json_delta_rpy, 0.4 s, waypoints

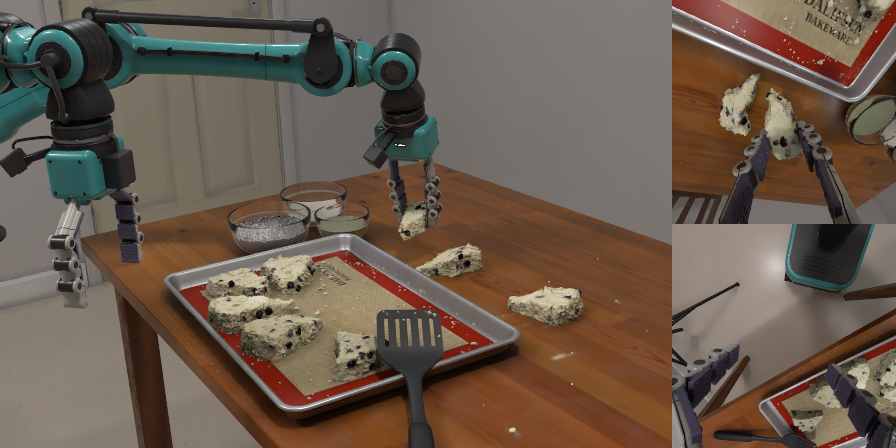R 525 -170 150, 0 0 -100, 0 100 0, 116. L 795 311 76, 5 25 -97, -98 22 0, 37. Camera 1023 -973 528, -26 91 -34, 97 25 -5

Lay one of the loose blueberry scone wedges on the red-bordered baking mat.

{"right": {"position": {"x": 0.3, "y": -0.5, "z": -0.3}, "rotation": {"roll": 0.0, "pitch": -0.1, "yaw": 0.0}}, "left": {"position": {"x": -27.3, "y": -111.2, "z": 13.8}, "rotation": {"roll": 0.1, "pitch": 0.0, "yaw": 4.2}}}
